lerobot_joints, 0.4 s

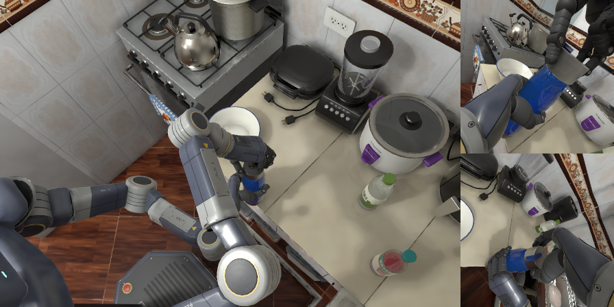R joints 8 111 -91 72 71 -108 78, 554 -78 252, -11 -24 -96, 89 -45 1, 45, tips 6 16 124, 26 74 125, 8 77 125, -10 43 56, -22 42 51. L joints -20 48 -57 76 -37 -100 156, 572 -87 141, 89 -29 -35, -32 -95 -2, 34, tips 13 -21 123, 21 -71 124, 4 -68 124, -12 -75 121, -27 -81 109. Torso joints 526. Camera 344 -324 1024, 23 37 -90, 71 -69 -10
{"right_j1.pos": 8.0, "right_j2.pos": 110.9, "right_j3.pos": -90.8, "right_j4.pos": 72.2, "right_j5.pos": 70.5, "right_j6.pos": -107.6, "right_j7.pos": 78.2, "right_grip.pos": 47, "right_thumb_x.pos": 5.7, "right_thumb_y.pos": 15.6, "right_thumb_z.pos": 123.5, "right_index_x.pos": 25.8, "right_index_y.pos": 73.7, "right_index_z.pos": 125.1, "right_middle_x.pos": 8.3, "right_middle_y.pos": 76.9, "right_middle_z.pos": 125.2, "right_ring_x.pos": -10.5, "right_ring_y.pos": 43.2, "right_ring_z.pos": 55.7, "right_little_x.pos": -22.4, "right_little_y.pos": 41.8, "right_little_z.pos": 50.8, "left_j1.pos": -20.0, "left_j2.pos": 47.9, "left_j3.pos": -57.0, "left_j4.pos": 75.5, "left_j5.pos": -36.6, "left_j6.pos": -100.0, "left_j7.pos": 155.7, "left_grip.pos": 35, "left_thumb_x.pos": 13.2, "left_thumb_y.pos": -21.1, "left_thumb_z.pos": 122.6, "left_index_x.pos": 20.9, "left_index_y.pos": -71.3, "left_index_z.pos": 124.3, "left_middle_x.pos": 3.9, "left_middle_y.pos": -68.5, "left_middle_z.pos": 124.0, "left_ring_x.pos": -12.4, "left_ring_y.pos": -75.3, "left_ring_z.pos": 120.6, "left_little_x.pos": -27.4, "left_little_y.pos": -81.2, "left_little_z.pos": 109.1, "t1.pos": 526.1}

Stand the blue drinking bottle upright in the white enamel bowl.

{"right_j1.pos": 7.2, "right_j2.pos": 110.8, "right_j3.pos": -90.9, "right_j4.pos": 70.7, "right_j5.pos": 71.1, "right_j6.pos": -108.8, "right_j7.pos": 78.4, "right_grip.pos": 55, "right_thumb_x.pos": 5.2, "right_thumb_y.pos": 11.1, "right_thumb_z.pos": 123.1, "right_index_x.pos": 26.2, "right_index_y.pos": 78.2, "right_index_z.pos": 125.2, "right_middle_x.pos": 9.7, "right_middle_y.pos": 81.5, "right_middle_z.pos": 125.5, "right_ring_x.pos": -10.6, "right_ring_y.pos": 43.3, "right_ring_z.pos": 55.4, "right_little_x.pos": -21.5, "right_little_y.pos": 41.6, "right_little_z.pos": 50.6, "left_j1.pos": -21.2, "left_j2.pos": 48.6, "left_j3.pos": -56.6, "left_j4.pos": 73.7, "left_j5.pos": -36.8, "left_j6.pos": -101.0, "left_j7.pos": 156.4, "left_grip.pos": 20, "left_thumb_x.pos": 20.5, "left_thumb_y.pos": -57.1, "left_thumb_z.pos": 111.6, "left_index_x.pos": 20.3, "left_index_y.pos": -52.9, "left_index_z.pos": 120.5, "left_middle_x.pos": 4.3, "left_middle_y.pos": -55.2, "left_middle_z.pos": 118.2, "left_ring_x.pos": -12.5, "left_ring_y.pos": -70.0, "left_ring_z.pos": 119.3, "left_little_x.pos": -28.0, "left_little_y.pos": -79.8, "left_little_z.pos": 109.2, "t1.pos": 526.2}
